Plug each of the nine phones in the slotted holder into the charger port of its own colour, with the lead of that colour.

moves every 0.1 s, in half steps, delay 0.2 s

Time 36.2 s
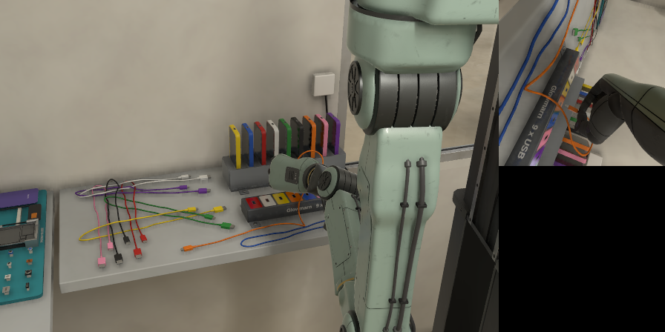C528 R526669550522538590403498525000t523548630i525563632m508553580r486550571e548665410

Rt502516491m500501498r500500498
Rt502516490i503484489
Rr500500499
R501504499501500499500m500500499
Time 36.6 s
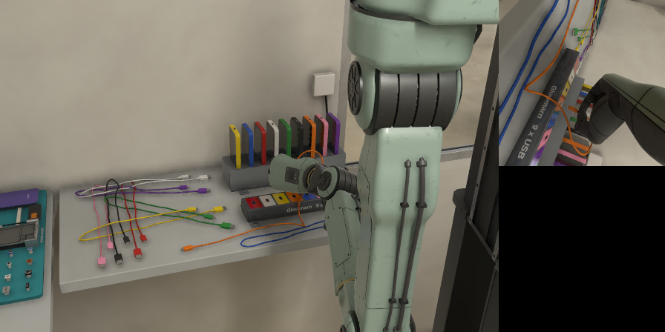C528 R526669550522538590403498525000t523548630i525563632m508554577r486551569e548665410

R501510496503500497500
R501514496504500496500
R500512497
R499508499
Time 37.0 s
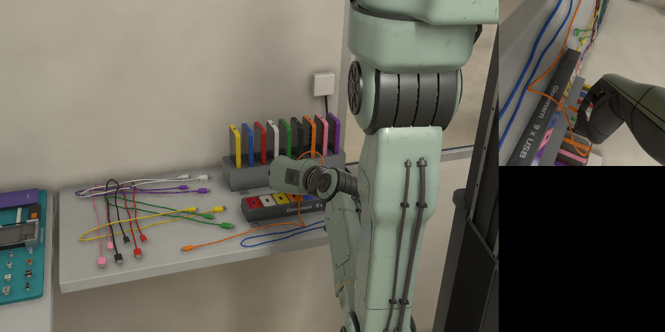C528 R526670550523536590403498525000t523548630i526563632m508554576r486551568e548665409

R500508500
R500508500r500501499
R500510497t502519488i503482487
R498512496t503522486i504480485
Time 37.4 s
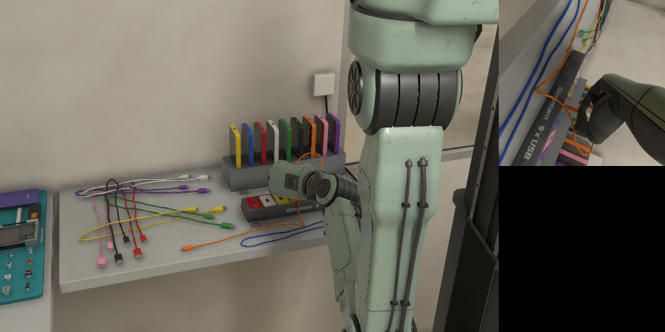C528 R526672549523535591403499525000t523548630i526563632m508554576r486551568e548665408

R498512496i504479484
Rt503522485m500500501r500499501
Rt503523485i505478484
Rt503523484i505478483m500500502r500499502
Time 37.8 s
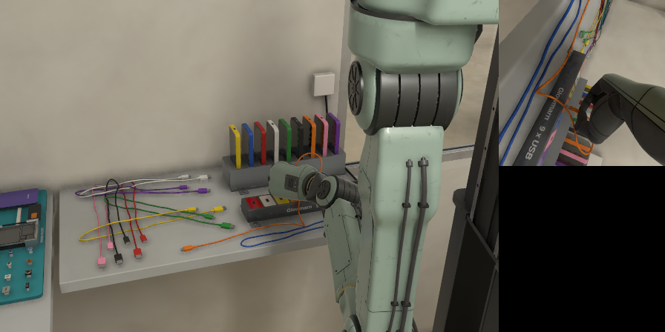C528 R526672549523534591403499525000t523548630i525563632m508554576r486552567e548665407

hold
Rt504524483i506477482
R499506499
R500498500t504525483i506476482
R500492500t504525482i506476481
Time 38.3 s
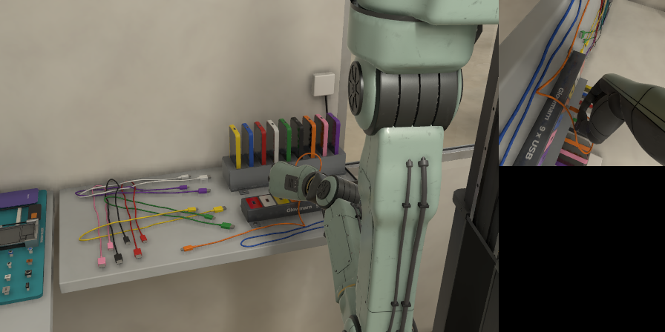C528 R526672549523535591403499525000t523548630i525563631m508554578r486551569e548665407

R500486503t504526482
R500484506499500501500t504526481i506475480
R500490506496500502500t503524484i505478483m500500498r500501498
R500496506t503520487i505481486m500500497r500501497
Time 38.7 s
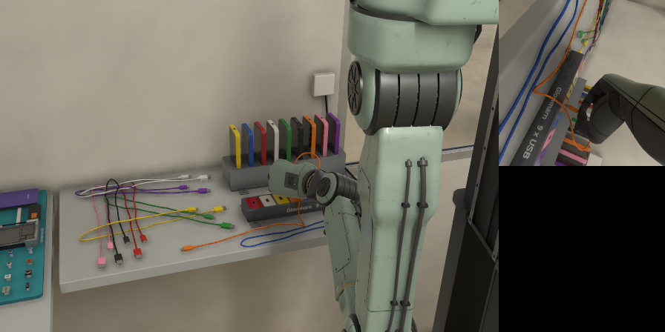C528 R526671549523535591403499525000t523548630i525562631m508554578r486551569e548665408

R500498503t502516490i504485489
hold
hold
Rr500500501
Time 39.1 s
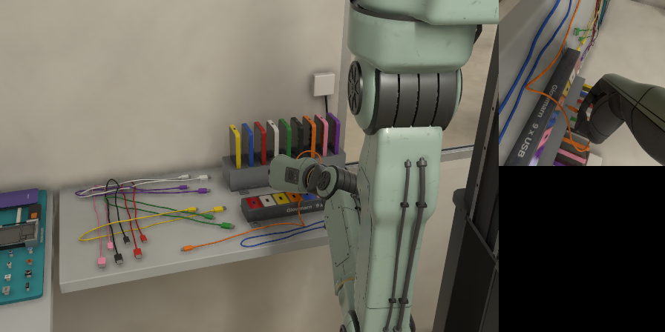C528 R526669550523537590403499525000t523548630i525563631m508554575r486552566e548665410

hold
Rm500500501
R499504499501500499500
R496510499508502494500
R494514500512502492500
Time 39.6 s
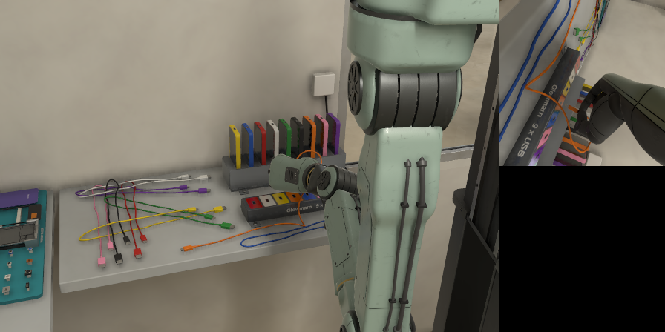C528 R526669550523537590403499525000t523548630i525563631m508554575r486552567e548665410

R497512500
R500508500
R500508500
R500510500
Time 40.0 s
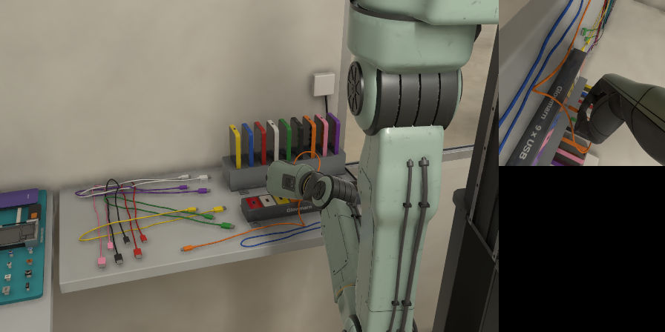C528 R525671550525531592403502526000t523548630i525563631m508554576r486552567e548665408

R500510497t502517489i504483488
R500510497t503520487i505480486
R500508497500500500500t503523484i505478483
Rt504526482i506476481
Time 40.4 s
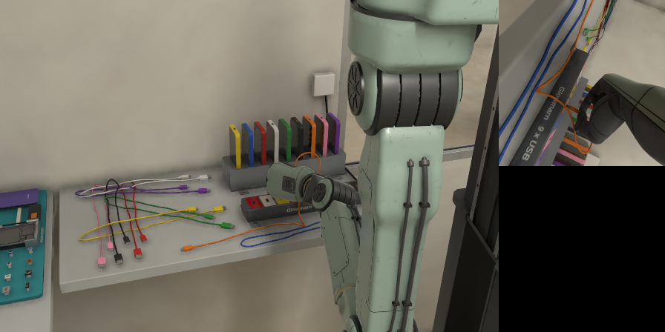C528 R525672550525531592403501526000t523548630i525563631m508554576r486552567e548665407

Rt505528479i507474478
Rt505530477i507472476
hold
hold
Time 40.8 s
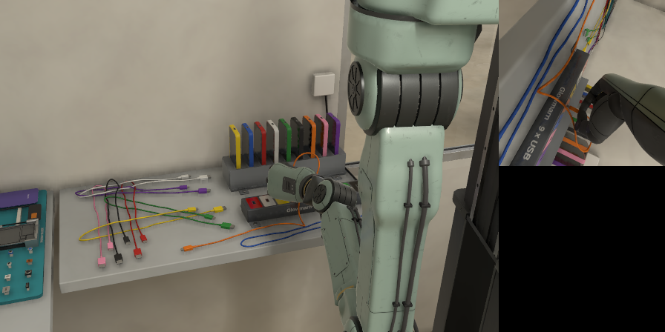C528 R525672550525530592403501526000t523549630i525563631m508554576r486552567e549665407

R499500499
R500492500
R500486503497500500500
R500484503493500502500t505529478i507473477
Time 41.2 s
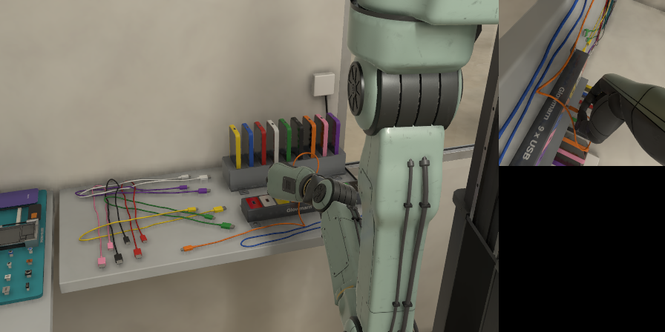C528 R525672550525531592403501526000t523549630i525563631m508554576r486552567e549665407

R501486501492500503500t504525482i506476481m500501498r500500499
R504490501490500502500t503522485i505479484m500501497r500501498
R503496500493500502500t502518489i504482488
Rt502515491i504485490m500500499
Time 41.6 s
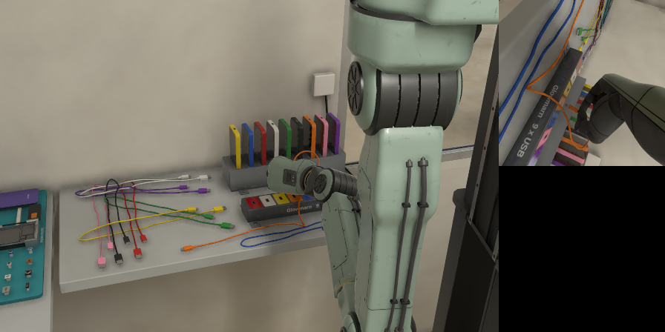C528 R525669550524536590403501526000t523549630i525563631m508554575r486552567e548665409

Rt502516490m500500501r500500501
hold
Rm500499502
Rr500499501
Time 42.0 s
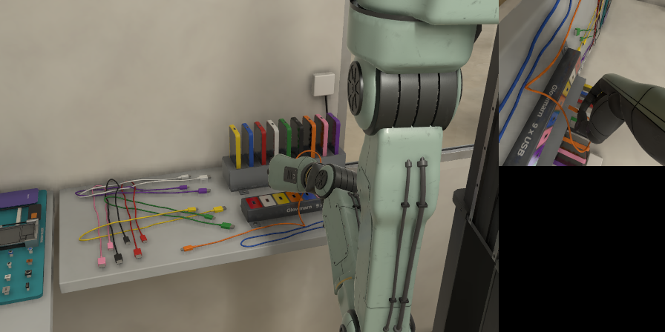C528 R526669550524538589403501526000t523548630i525563632m508555574r486553566e548665411

R500502500
R501506499497500500500
R503512497495500503500
R504512498
R503510500
R500508500
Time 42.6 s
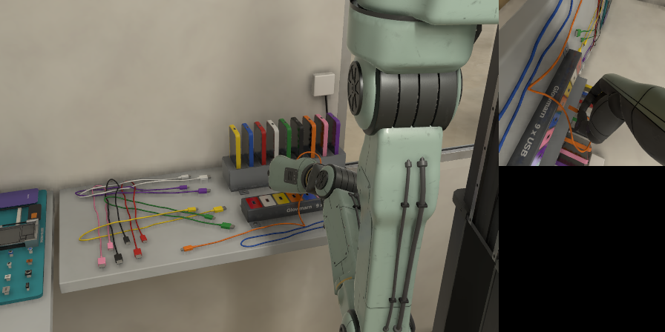C528 R526671550524540589403501526000t523548630i525563632m508554575r486552567e548665411

R499508499
R498510496t502517489i504483488
R498512493t503520487i505480486
Rt503523484i505478483
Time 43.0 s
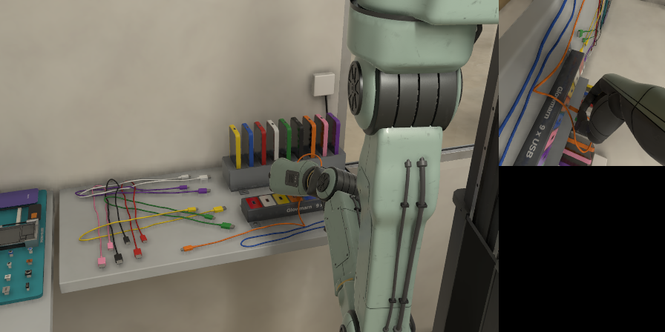C528 R526672550524540589403500526000t523548630i525563632m508554575r486552567e548665410

Rt504526482i506476481
Rt505528479i507474478
Rt505530476i507472475
hold
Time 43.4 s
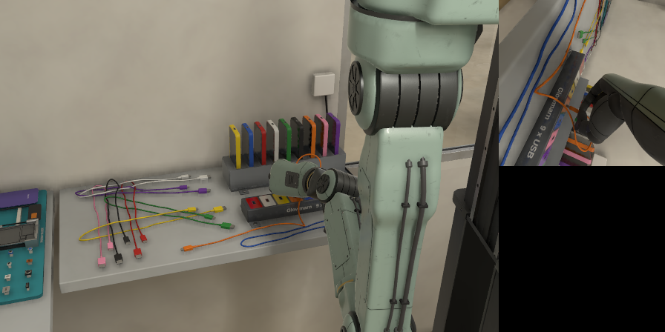C528 R526672549524540589403500526000t523549630i525563631m508554575r486552567e548665410

Rt505530477
hold
R497514497
hold
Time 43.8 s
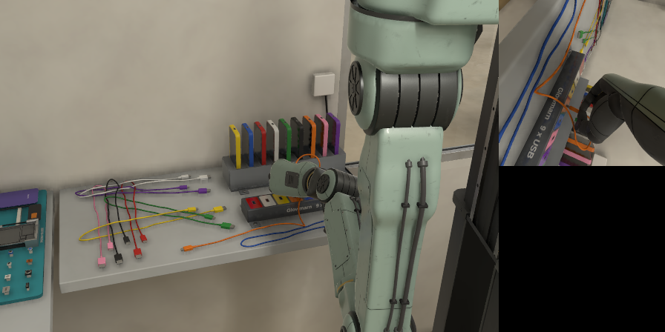C528 R526672549524540589403500526000t523549630i525563631m508554575r486552567e548665410

R498516496
hold
hold
R499504499
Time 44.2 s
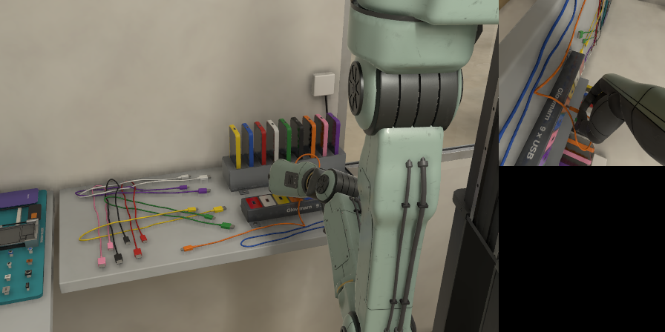C528 R526672549524539589403500526000t523549630i525563631m508554575r486552567e548665410

R500494500
R500490503501500499500
R500486503
R499486504503500500500t504527480i506474479r500501499
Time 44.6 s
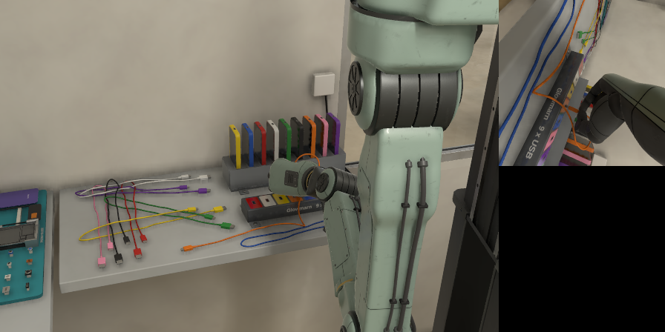C528 R526672549524540588403501526000t523549630i525563631m508554575r486552567e548666410

R499492504504500498500t503523484i505477483m500501498r500501498
Rt502520487i504481486
Rt502516490i504484490
R500500500i503484490m500500501
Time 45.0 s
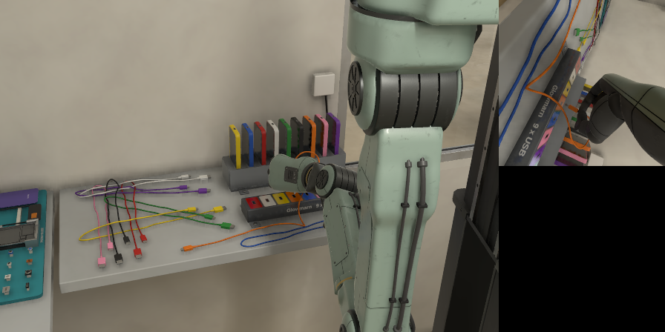C528 R526669550524538589403501526000t523549630i525563631m508554575r486552566e548666411

Rt502516490r500500501
hold
Rm500500501
hold
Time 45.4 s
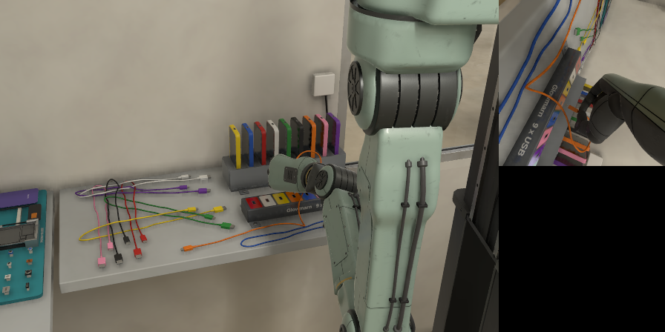C528 R526669550524538589403501526000t523548630i525563632m508555574r486552566e548665411

hold
R500506500503500500500r500499501
R499512501506498500500
R499512501
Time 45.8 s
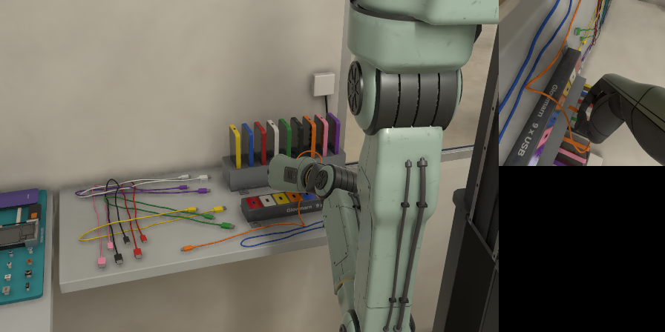C528 R526669550524537590403501526000t523548630i525563632m508555575r486552566e548665411

R500510500501500499500
R500510500
R500508500
R500510497
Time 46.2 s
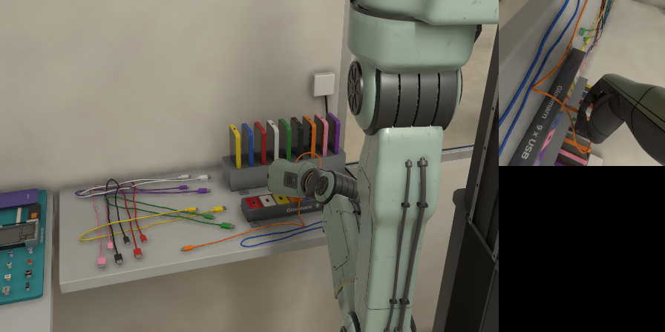C528 R526672551524535591403501525000t523548630i525563632m508555575r486551567e548665410

R500510494t502519488i504482487
Rt503522485i505479484
R498508496t503524483i505477482
Rt504527480i506475479
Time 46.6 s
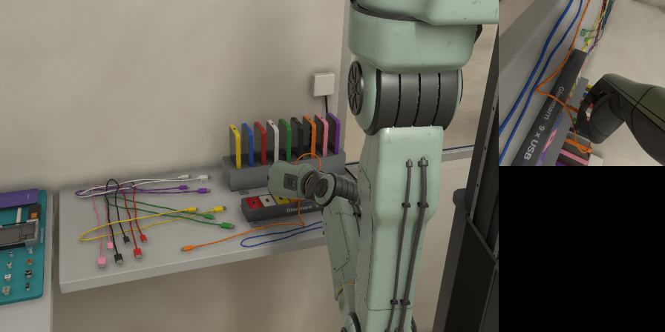C528 R526672550524535591403501525000t523548630i525563632m508555575r486551567e548665409

Rt505529478i507473477
Rt505530476i507472475
hold
hold
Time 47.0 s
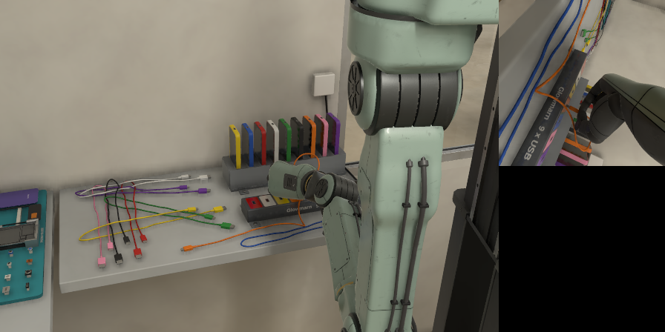C528 R526672550524535591403501525000t523549630i525563631m508555575r486551567e548665409

R500512497
R500516497
R498518496
R498520496i507472476
Rt505528479i507474479m500499501
